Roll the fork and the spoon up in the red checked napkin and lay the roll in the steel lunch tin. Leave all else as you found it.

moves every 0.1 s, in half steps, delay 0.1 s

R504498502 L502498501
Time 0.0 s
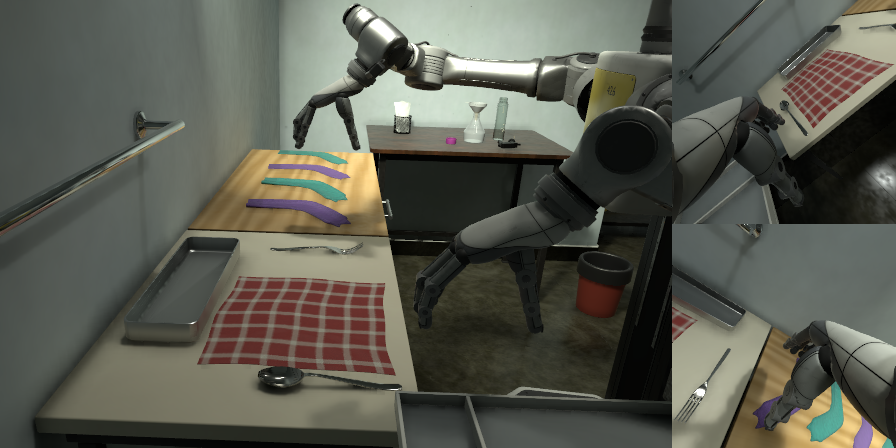C521 R494559521500600500401500514104t509490633i525612635m507613635r489613631e556524596 L543578378500600500599500487103t509510633i525388635m507387635r489387631e645563352

hold
R502500501e499498497 Le499496502
Re500494500 L504498502e503492503
Re500490500 Le506488507
R503500503e500488500 L503500503e507484508
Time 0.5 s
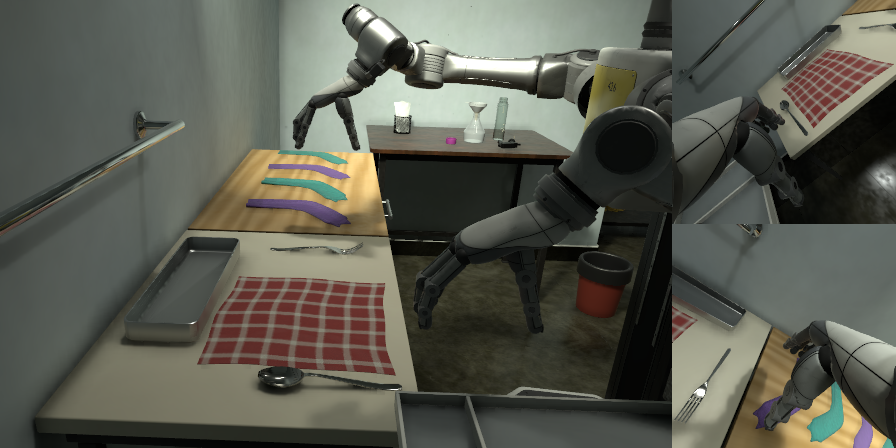C521 R494559521500600500401500514104t509490633i525612635m507613635r489613631e556523596 L543578378500600500599500487103t509510633i525388635m507387635r489387631e646562352

Re500486500 Le507480508
Re500486500 Le507482508
R502498501e500486500 L502498501e507482510
Re501486498 Le505484509
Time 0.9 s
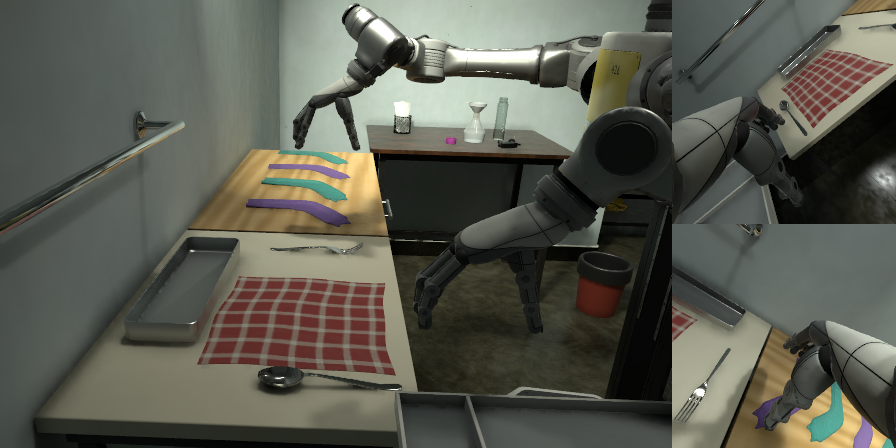C521 R494559521500600500401500514104t509490633i525612635m507613635r489613631e557520597 L543578378500600500599500487103t509510633i525388635m507387635r489387631e648558354

R504498502e501488498 Le503486508
Re501492498 L504496502e502490505
R502496501 Le501492503
hold
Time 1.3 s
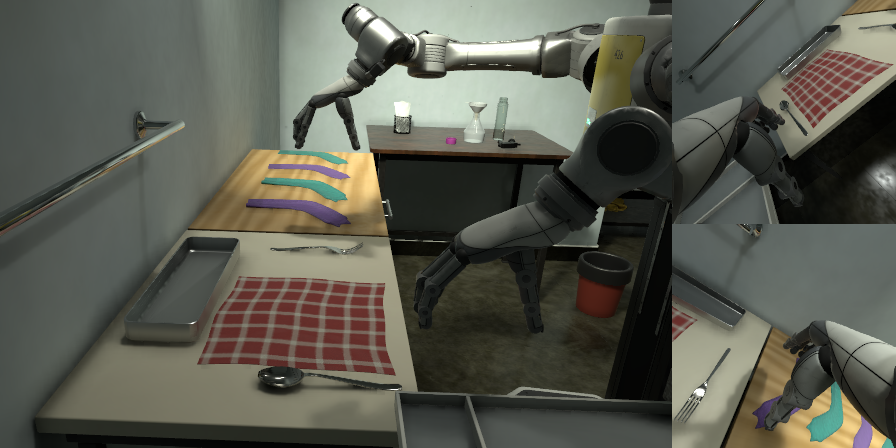C521 R494559521500600500401500514104t509490633i525612635m507613635r489613631e557517597 L543578378500600500599500487103t509510633i525388635m507387635r489387631e649555356

L502498501
hold
hold
R503498503 L503496503
R505498509 L501496507 B500502500
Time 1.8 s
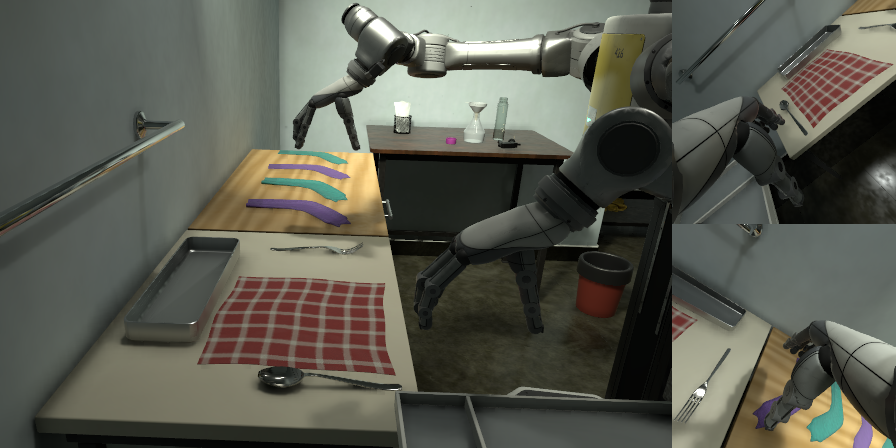C521 R494559521500600500401500514104t509490633i525612635m507613635r489613631e557516597 L543578378500600500599500487103t509510633i525388635m507387635r489387631e649555356

R507498514 L502498514 B501504501
R507498519 L502498519 B501507502
R508498526500502500500 L503498523500502500500 B501509503
R509496533 L502498529 B501512503
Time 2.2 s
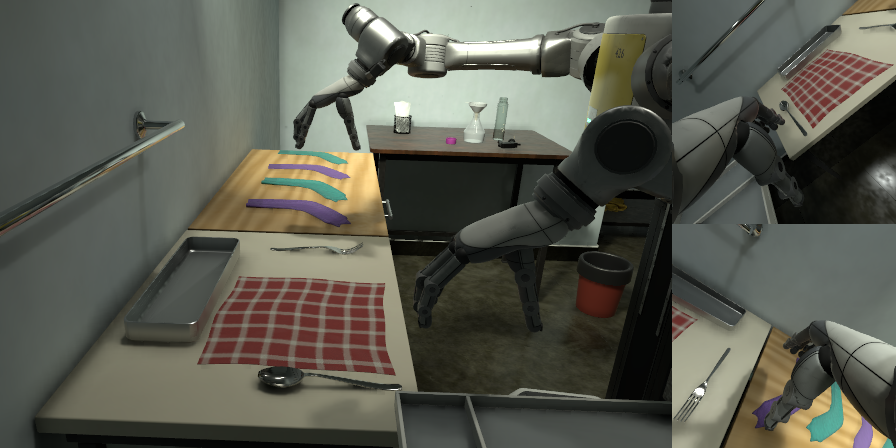C521 R494559521500600500401500513104t509490633i525612635m507613635r489613631e557517597 L543578379500600500599500487103t509510633i525388635m507387635r489387631e649555355

R512496536 L504498535 B502513504
R510498540500502500500 L503496537500502500500 B502514504
R509500542 L502496538 B502515504
R511498543500502500500 L502498538500502500500 B501515504
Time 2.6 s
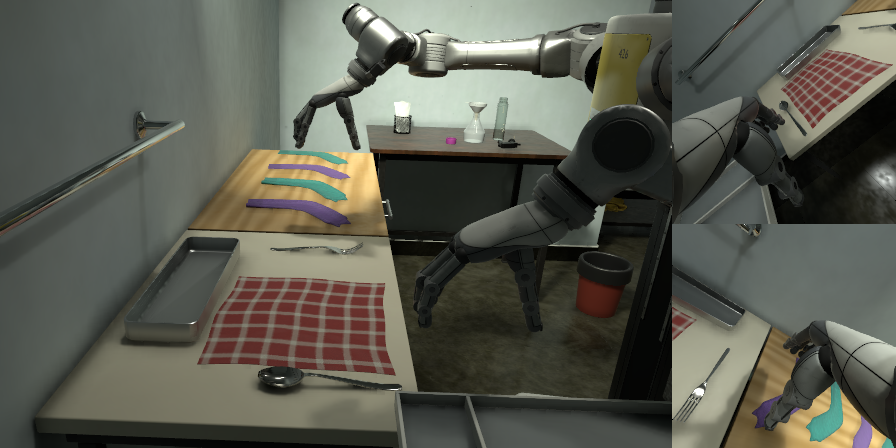C521 R494559522500600500401500514104t509490633i525612635m507613635r489613631e558516597 L543578379500600500599500486103t509510633i525388635m507387635r489387631e647556349

R513496539 L503498537 B501514504
R512496536500502500500 L505496533500502500500 B502513504
R508498535 L504496530 B502512503
R507500527 L502498525 B501510503
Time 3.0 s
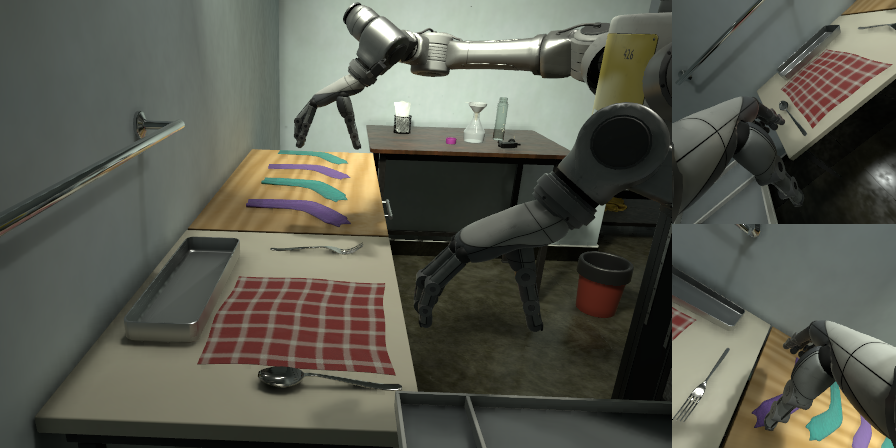C521 R494559522500600500401500514104t509490633i525612635m507613635r489613631e559516597 L543578379500600500599499487103t509510633i525388635m507387635r489387631e645556343

R506500520 L502498521 B501508502
R507498514 L503496512 B501505501
hold
L503498503
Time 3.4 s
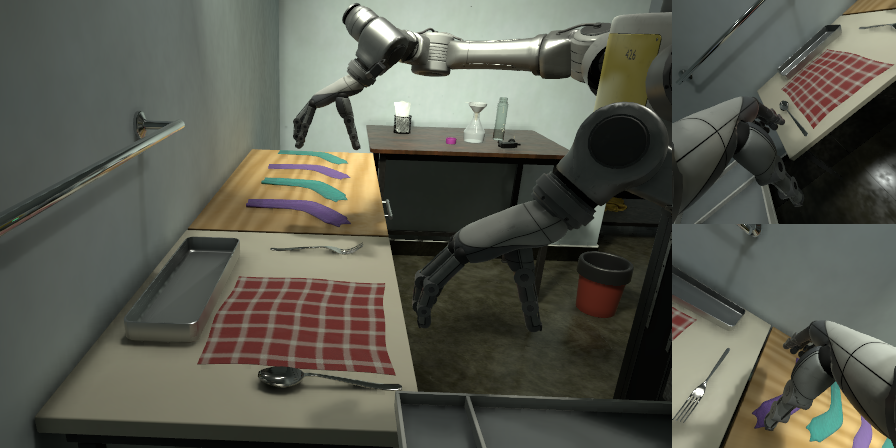C521 R494559522500600500401500513104t509490633i525612635m507613635r489613631e560516596 L542578378500600500599500487103t509510633i525388635m507387635r489387631e643557340

L503498503
hold
hold
hold
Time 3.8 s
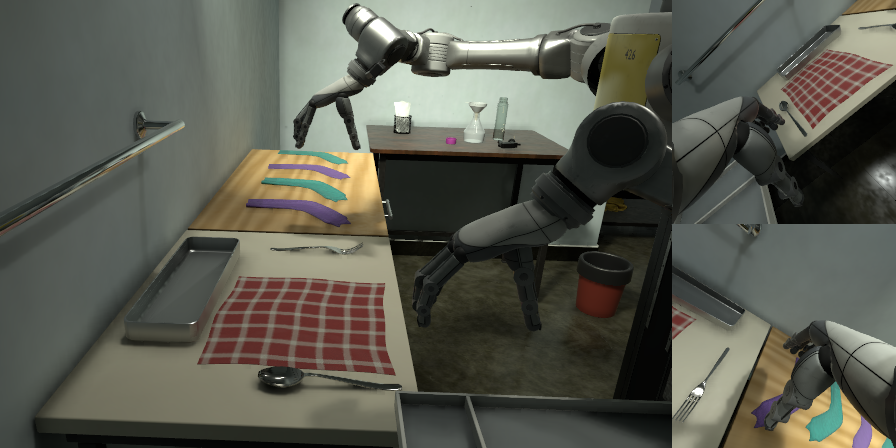C521 R494559522500600500401500514104t509490633i525612635m507613635r489613631e560516596 L542578379501600500599499487103t509510633i525388635m507387635r489387631e643557340

Li499500500m500507500r500502500
Li496500500m499528494r499521500
Li493500500m499554474r499555485
Li493500500m500554451r500563458
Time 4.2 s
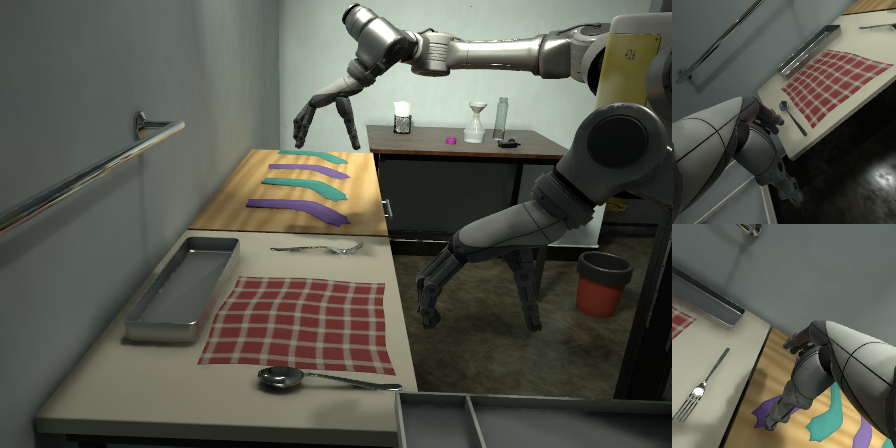C521 R494559522500600500401500514104t509490633i525612635m507613635r489613631e560516596 L542578379501600500599499487096t509510633i522387635m506408632r488401632e643557340

Lr501543444
Lr502515458
Lm501502492
Lm501501494r501500494
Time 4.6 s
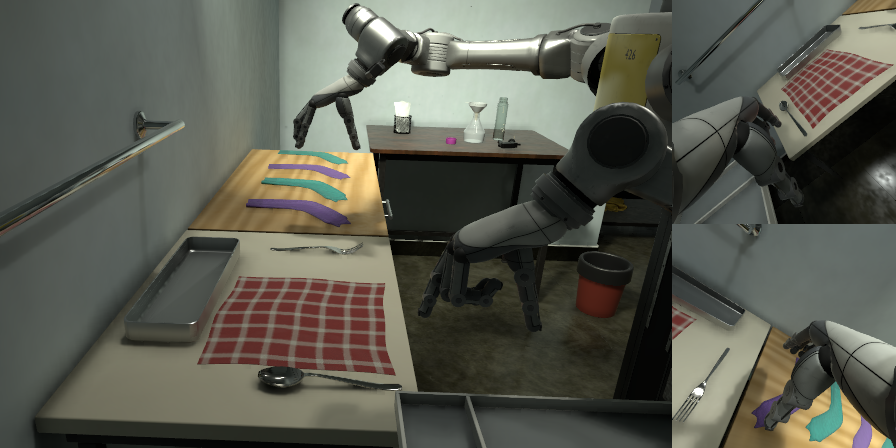C521 R494559522500600500401500514104t509490633i525612635m507613635r489613631e560516596 L542578379501600500599499487073t509510633i517388634m506452586r489457575e643557340

hold
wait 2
Ri499500500m500496500
Ri497500500m499475496r499483501
Ri494500500m499446477r499454491
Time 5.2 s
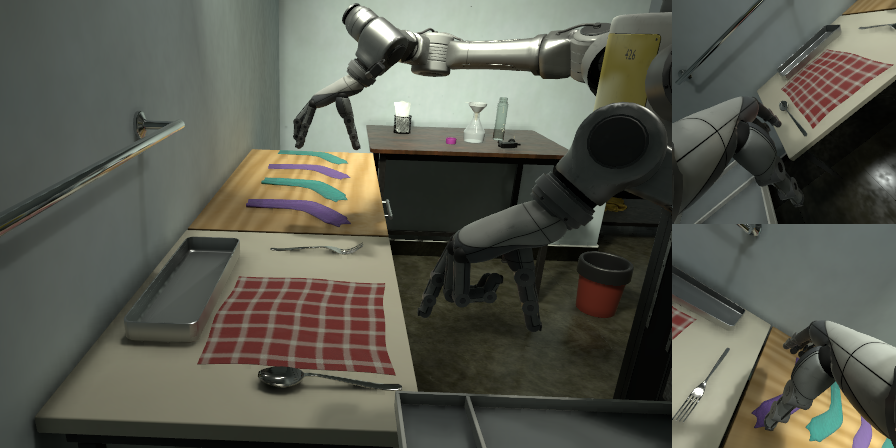C521 R494559522500600500401500514104t509490633i525612635m507612635r489613631e560516596 L542578379501600500599499487073t509510633i517388634m507453581r490457571e643557340

Ri493500499m500444458r500434460
Rm501466454r501452443
Rm501488473r502480453
Rm501497490
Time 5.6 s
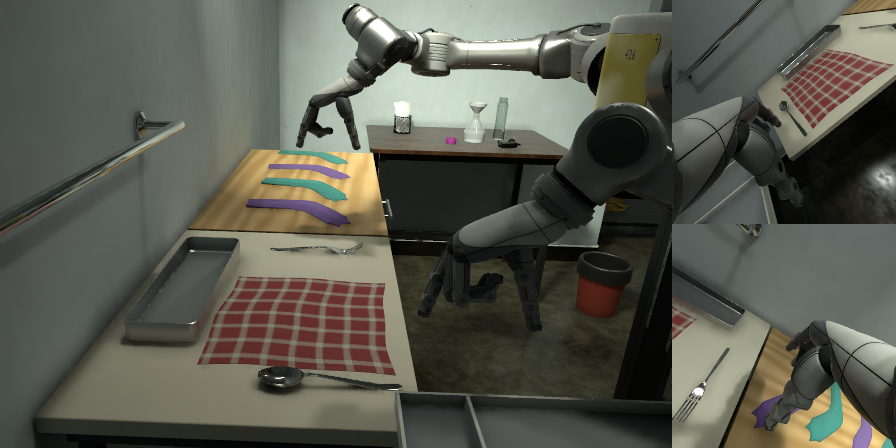C521 R494559522500600500401500514075t509490633i517612634m506550595r488545594e560516596 L542578379501600500599499487073t509510633i517388634m507453581r490457571e643557340

Rm500498494
Rr500500498
hold
Rt500502501i499498501m500500499 Lt500498501i499502501
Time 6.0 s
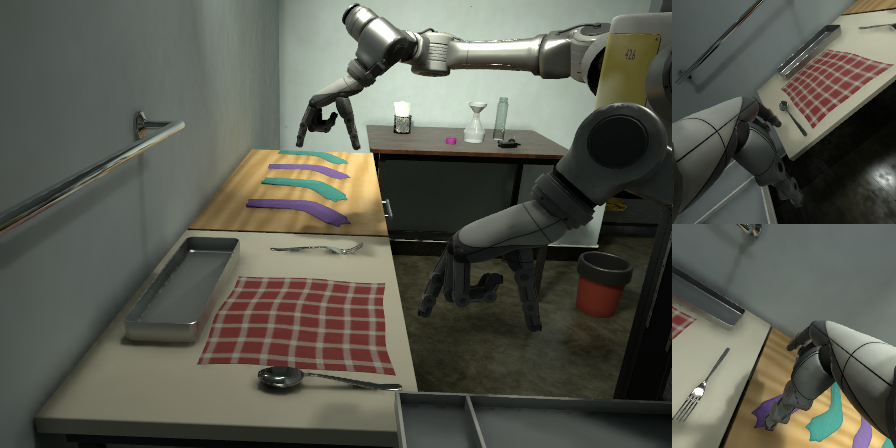C521 R494559522500600500401500514073t509490633i517612634m507547581r490543572e560516596 L542578379501600500599499487073t509510633i517388634m507453581r490457571e643557340

R501504498500508500500t501506501i500491502 L493500506500492500500t501494501i500509502
R500514491500520500500t502509501i500487502 L478502510500478500500t502491500i500512501
R497522483500528500500t502510500i500487500 L466504513499466502500t501490500i500513500
R497526479500532500500i500490498 L460506515499462502500i500510498
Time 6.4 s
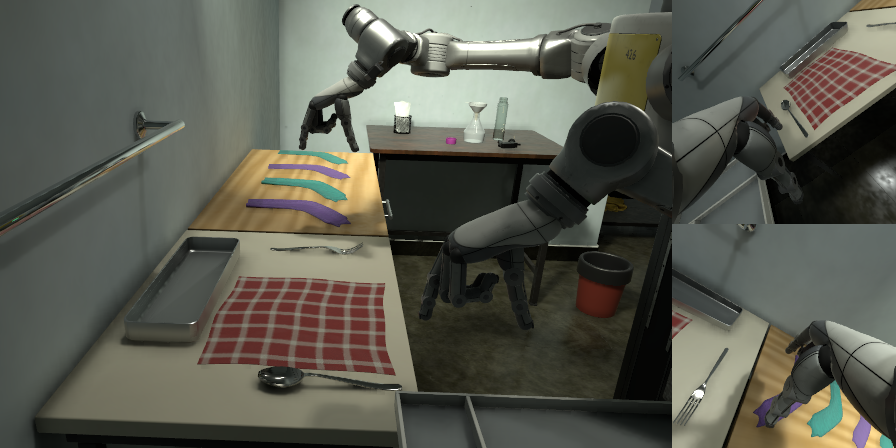C521 R494561521500600500402500520064t509495634i516603636m507547580r489543571e558516594 L540578380501600500600499494064t509506634i516397636m507453581r490457571e639558340

R497526479500534500500i500491495 L459506517500460500500i500509495
R497526479502536501500t501502498i500491492 L459506518500460500500t501498498i500509492
R497528479502536501500t501505499i500491490e475508444 L457506518499458502500t501495499i500509490
R497530477500536500500t502509496i500491493e475488444 L457506518499458502500t501492496i500510493
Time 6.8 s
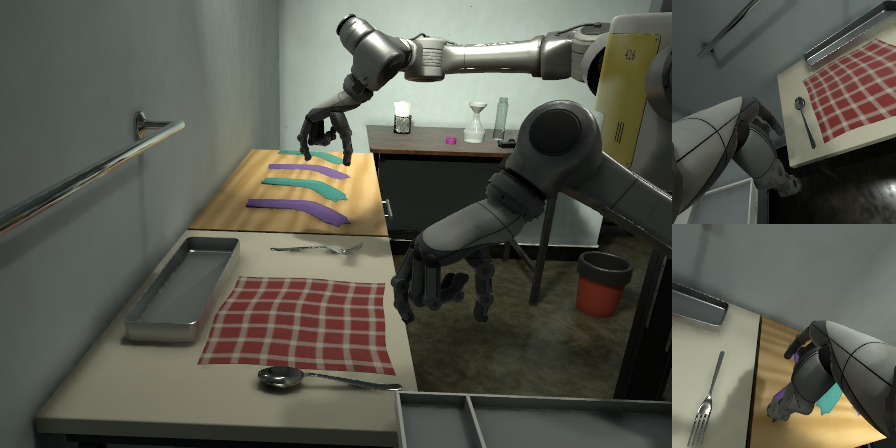C521 R493567516500600500410500544049t511503634i517589631m507547580r489543571e553519584 L531580383501600500597499523049t511498634i516411630m507453581r490457571e624563343

R496528476499538502500t502510493i500491496e476478443 L455506517499456502500t502490494i501510497
R495528478499538502500t503510490i501490499e478486442 L456508515500456500500t502490491i501510500
R506492505500492500500t502510492i501490500e505506513 L503500497500498500500t502490492i501510500
R509476515t502510496i501495500 L501498498t502490495i501505500
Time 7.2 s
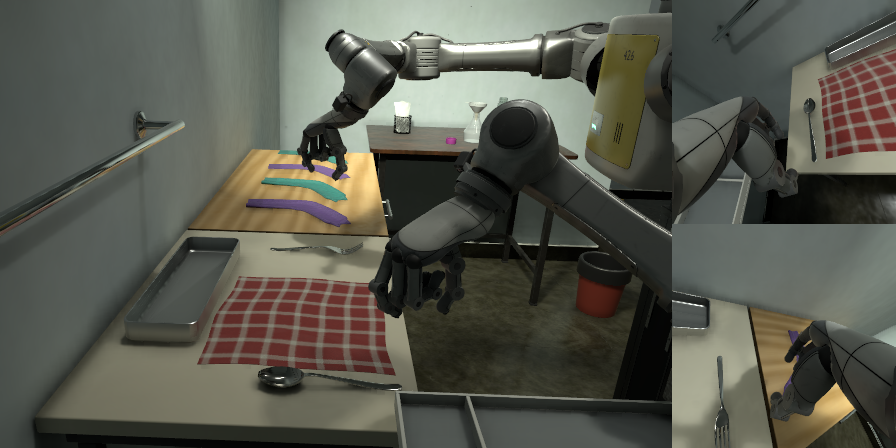C521 R491574511500600500426500567030t513515626i517577623m507547580r489543571e548516572 L525581385500600500591500541031t513486627i517424624m507453581r490457571e614567347

Rt502508499i501495500 Lt502492498i501505500
R499500497501498498500t501506500 Lt501493500
Rt501505500i500497500 Lt501495500
Lt501496500
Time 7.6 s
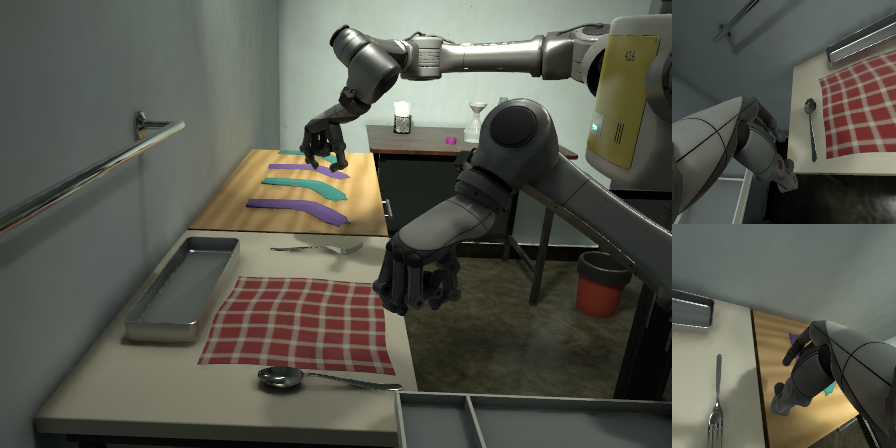C521 R492571513500600500419500559017t516525622i518570624m507547580r489543571e550517577 L525581385500600500591500542017t515475622i518431624m507453580r490457571e614567347

Rt501505500 Lt501495500
Rt501505500 Lt501498500
Rt501505499i501495498m500500499r500500499 Lt500496499i500504498m500500499r500500499e499492497
Rt500502500i500499500m500501500r499500500 Li500500499m499500500r499500500e502460477
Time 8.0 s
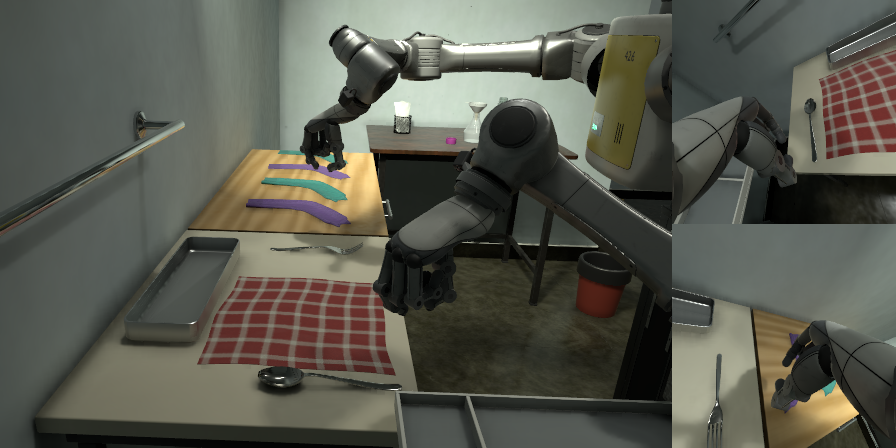C521 R492571513500600500419500559010t516531622i518569624m507547580r489543571e550517577 L525581385500600500591500542011t516470623i518432624m507453580r490457571e614567347

Rr500500501 L501498498i500499500e503424455
Rm500500501r500500501 Lt500499500e500408452
Le498404457
Le495402463
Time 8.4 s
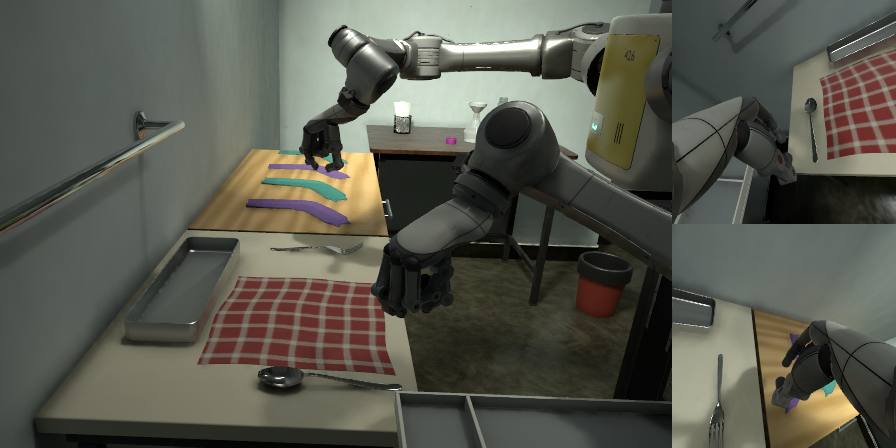C521 R492571512501600500419500559008t517533622i518568624m507547580r489543572e550517577 L525582384500600500591500542008t517467622i519432624m506453580r489457571e614554340

Le492402470
Le488402477
Le487412485
hold
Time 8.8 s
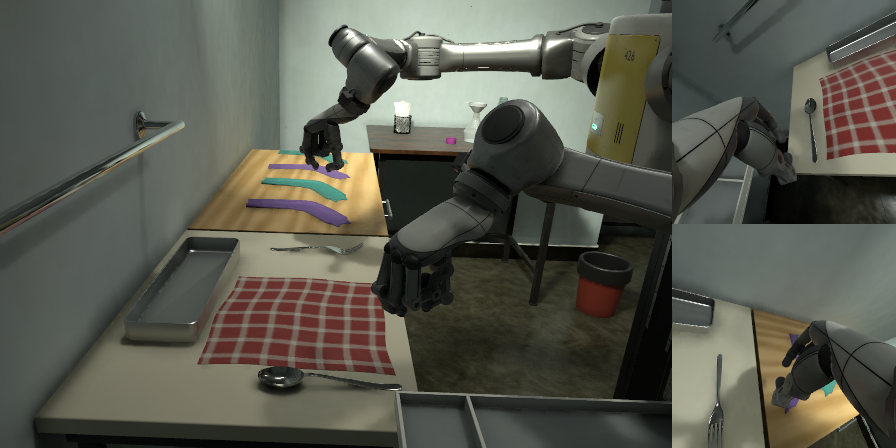C521 R492571513501600500419500559008t517533622i518568624m507547580r489543572e550517577 L525581384500600500591500542008t517467622i519432624m506453580r489457571e613533333

Le496482498
L504498502
hold
hold
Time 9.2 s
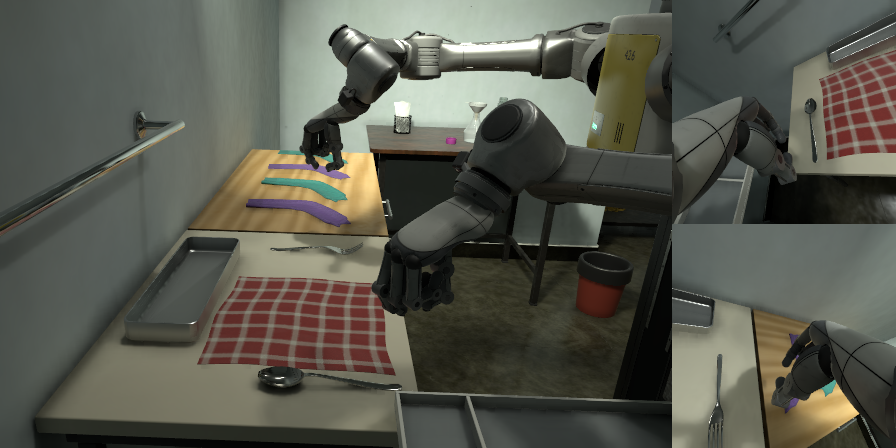C521 R492571513501600500419500559008t517533622i518568624m507547580r489543572e550517577 L525581384500600500591500542008t517467622i519432624m506453580r489457571e612525332

R501508494500512500500 L488502501500488500500
R500516487500522500500e487506461 L474506504500472500500
R495524482500528500500e484494453 L464508506500464500500
R496524480499532502500e483488446 L464508506498462499500
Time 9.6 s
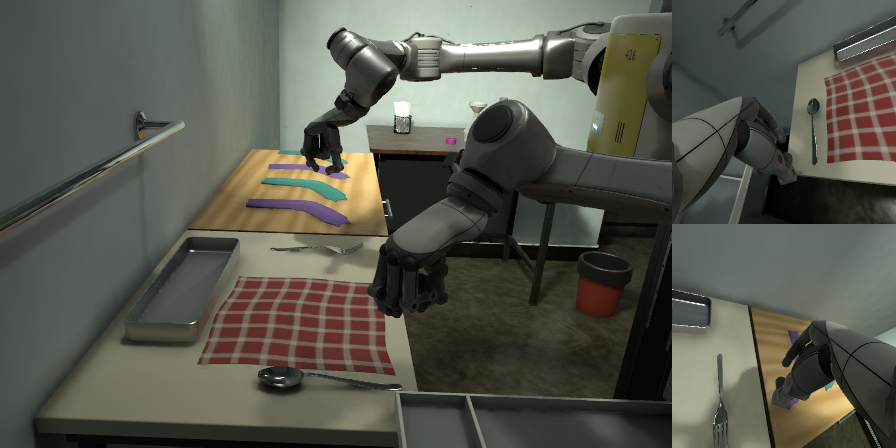C521 R492573511501600500424501565008t517533622i518568624m507547580r489543572e549517573 L522582385500600501586500551008t517467622i519432624m506453580r489457571e608531334

R498524481501534503500e484490440 L464506506498460499500
R498524481502534501500e485492436 L464506508499458502500
R496526480500534500500e488496435 L462508507499458502500e431542545
R497526479500534500500e490500436 L462510507498458499500e430516538
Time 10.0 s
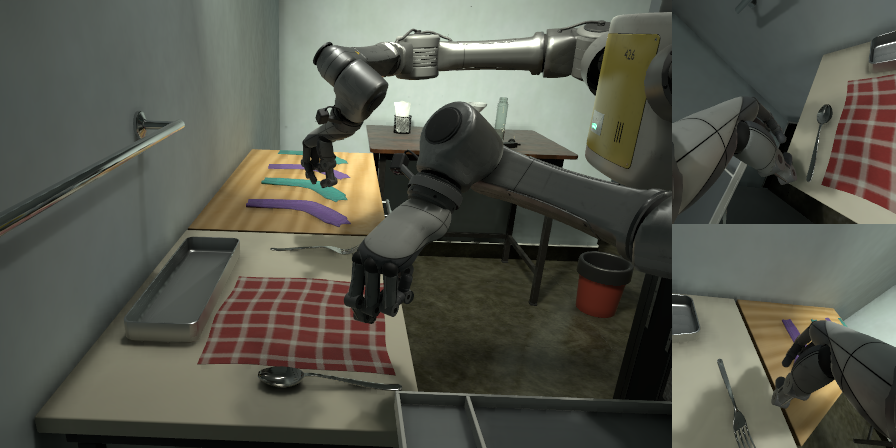C521 R490579507500600500442500581008t517533622i518568624m507547580r489543572e545515562 L514584385500600501567499574008t517467622i519432624m506453580r489457571e595543341

R497526479500536500500e491500432 L460508506498456499500e429494536
R496526480500536500500e494502431 L460506506499456502500e431484535
R496526480500536500500e497508430 L461506504499458502500e435482536
R497528479499534502500e501520430 L463508505500458500500e437482537
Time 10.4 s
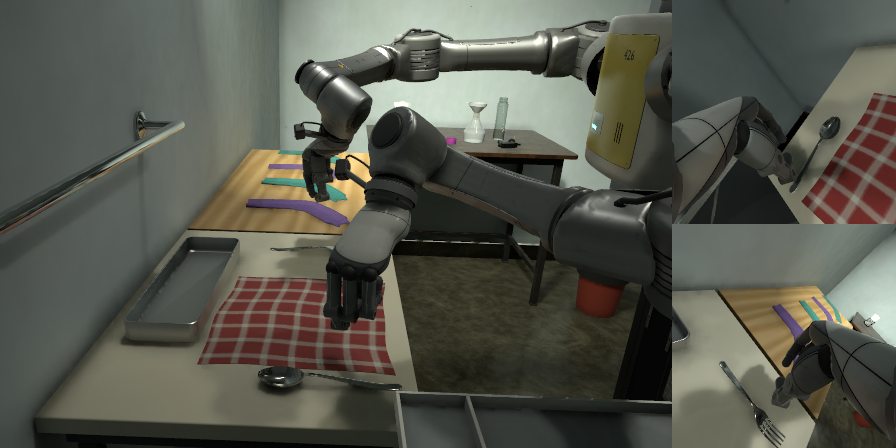C521 R489585502500600500465500594008t517533622i518568624m507547580r489543572e544515548 L505587386500600500540500591008t517467622i519432624m506453580r489457571e580543349

R495534478499534502500 L462516507500458500500e440486541
R496542480500534500500 L464528506500460500500e443490542
R499542484500528500500 L472538505500470500500e457494535
R501540487499520502500 L483544503499480502500e470498526
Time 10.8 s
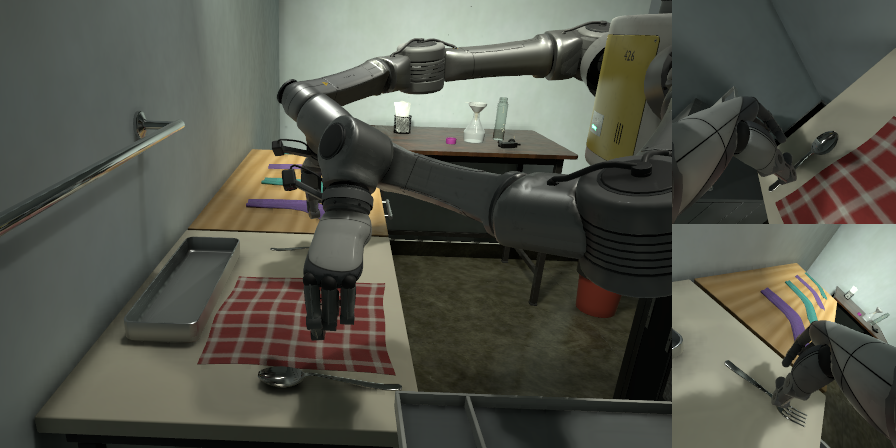C521 R487593497501600500491500600008t517533622i518568624m507547580r489543572e544520534 L496591387501600500510500599008t517467622i519432624m506453580r489457571e568540357

R502538495501510503500 L495546502499490502500e482496516
R504534500 L501540503e490496508
R504520502 L502524501e493496506
hold
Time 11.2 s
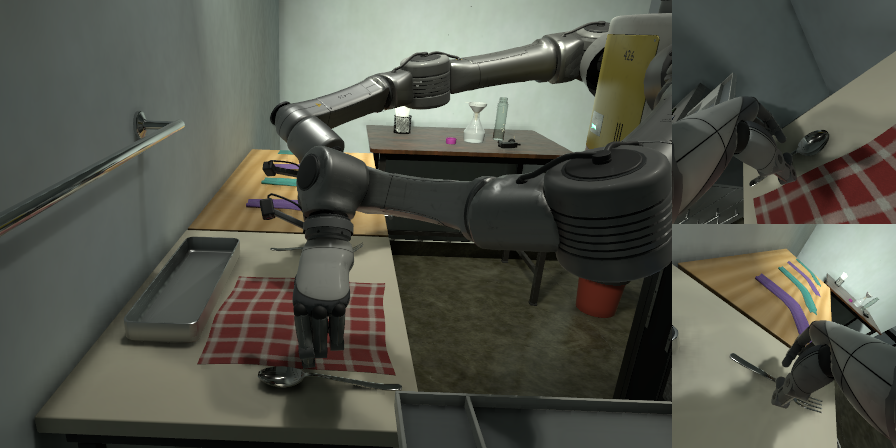C521 R487601495500600501500499600008t517533622i518568624m507547580r489543572e546526527 L494601387500600500501500600008t517467622i519432624m506453580r489457571e564538360

hold
hold
hold
hold
R505496504 L504496502
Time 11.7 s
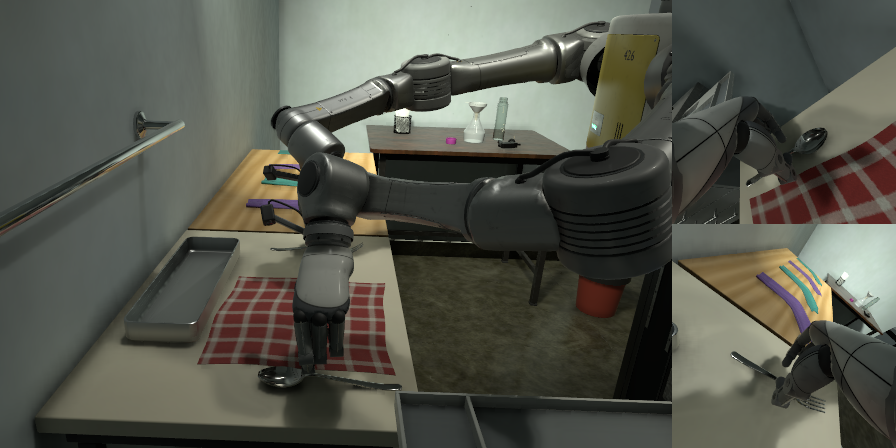C521 R487602495500600501500499600008t517533622i518568624m507547580r489543572e546527527 L494602387500600500501500600008t517467622i519432624m506453580r489457571e564538360

L505494502
R505496504
hold
hold
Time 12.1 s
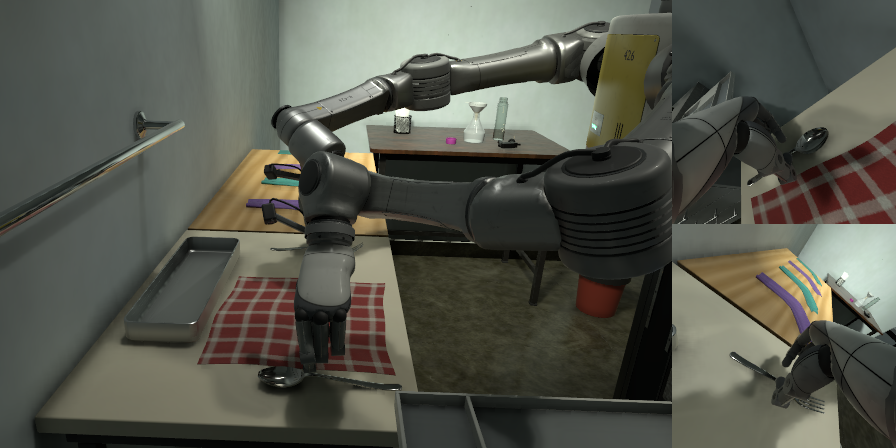C521 R487602496500600501500499600008t517533622i518568624m507547580r489543572e546526527 L494602387500600500501500600008t517467622i519432624m506453580r489457571e564538360

hold
L502498505
R506498507498502499500 L503498508 B500502501
R505498513 L503496512 B501504501
R507498519 L501498516 B501505502
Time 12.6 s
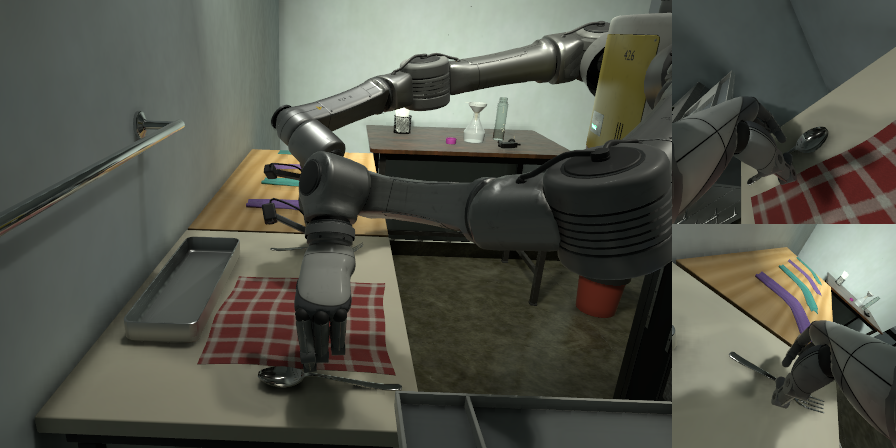C521 R487602496500600500501500600008t517533622i518568624m507547580r489543572e546526528 L494602387500600500501500600008t517467622i519432624m506453580r489457571e564538360

R508498521 L501498522500502500500 B501507503
R509498528500502500500 L503498528 B501509504
R509496533 L504496530 B501511504
R510498535500502500500 L502498534500502500500 B502512504
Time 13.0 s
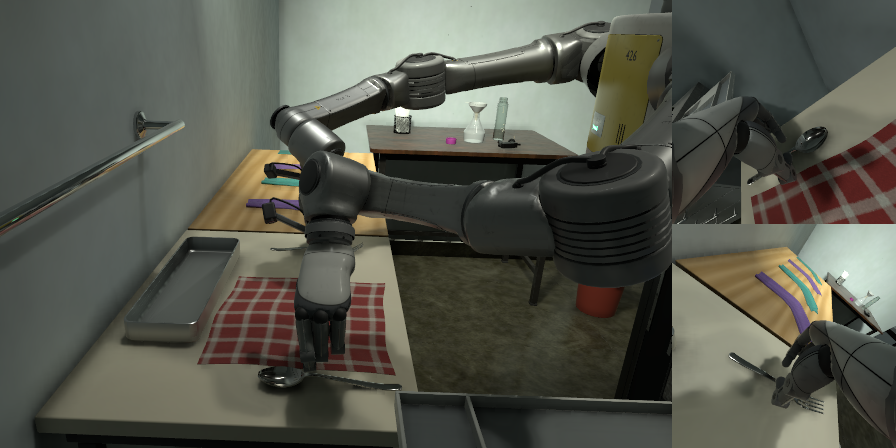C521 R487602496500600500501500600008t517533622i518568624m507547580r489543572e544526530 L494602388500600500501500600008t517467622i519432624m506453580r489457571e563539358

R511498538500502500500 L502498538 B502513505
R509500542 L501498540500502500500 B502514505
R510498544500502500500 L502498545500502500500 B502515506
R511496547500502500500 L503496547500502500500 B502515506
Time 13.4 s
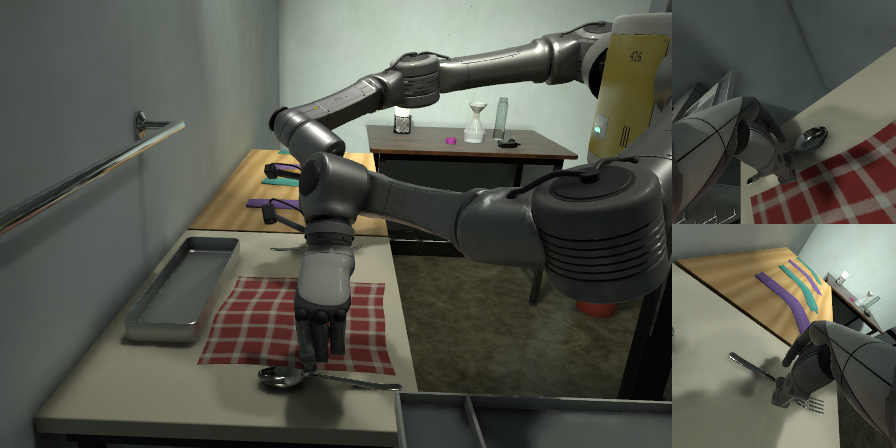C521 R487602496500600500500500600008t517533622i518568624m507547580r489543572e541526532 L494602388500600500501500600008t517467622i519432624m506453580r489457571e560542355

R511498547500504500500 L503498547500502500500e476500529 B502516506
R512498550 L504498548500504500500e475492526 B502516506
R512498550 L503498547e475490526 B503517506
R513498548500502500500 L503498547500502500500e473490530 B503516506
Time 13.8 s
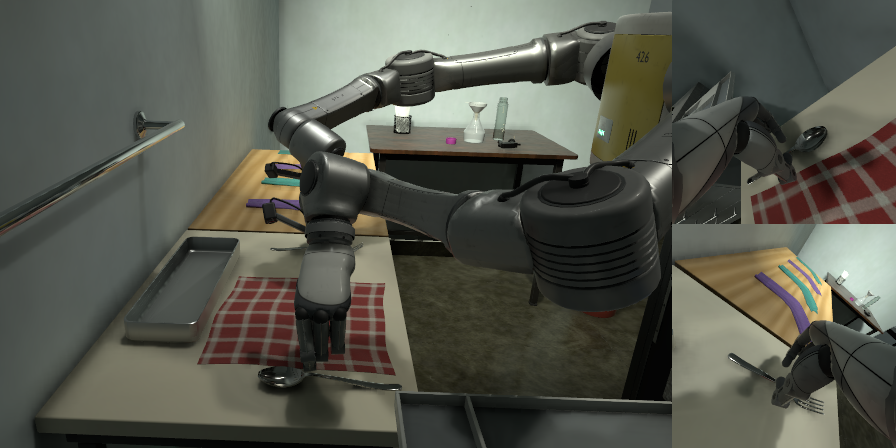C521 R487602496499600500500500600008t517533622i518568624m507547580r489543572e539525534 L494602388500600500501500600008t517467622i519432624m506453580r489457571e557542352

R511498547500504500500 L501496547500502500500e473490530 B502516506
R510498544 L503498546e476492529 B502515506
R511498543501502498500 L505496542500502500500e477490527 B502515505
R510498540501502498500 L502496538500502500500e479492526 B502513505
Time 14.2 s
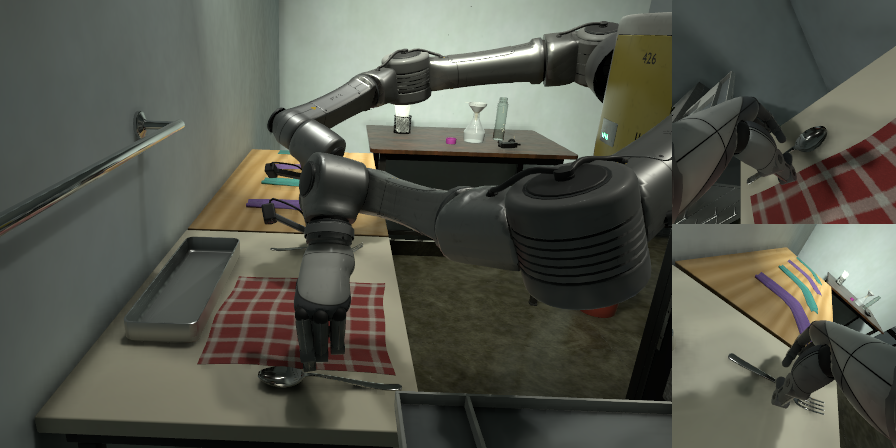C521 R487602496499600500500500600008t517533622i518568624m507547580r489543572e537524535 L494602388500600500501500600008t517467622i519432624m506453580r489457571e552540349

R509500537 L501498536e481496527 B501512505
R509498533500502500500 L501496531500502500500e485500524 B501511504
R508498530 L505496528e486498520 B501510503
R508498521 L504498524500502500500e487498518 B502508503
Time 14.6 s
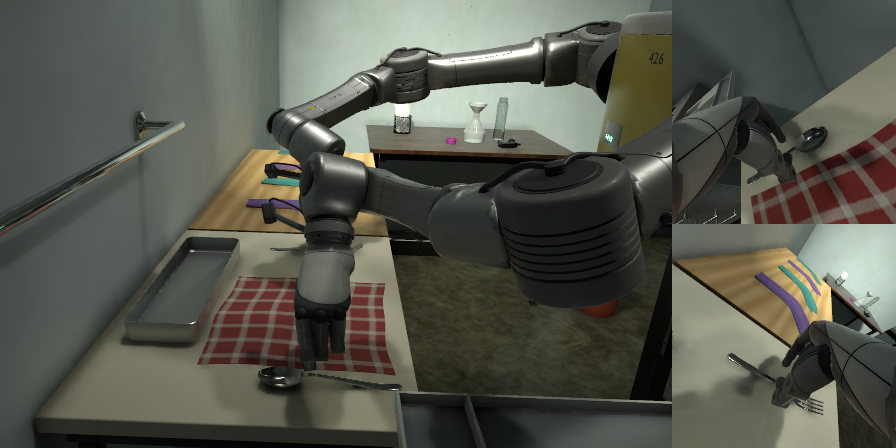C521 R488602496500600500500500600008t517533622i518568624m507547580r489543572e536524535 L494602388500600500501500600008t517467622i519432624m506453580r489457571e549539346

R505498518 L501498518e488496517 B501506503
R503498512 L500498513 B501504502
R503498508500502500500
hold
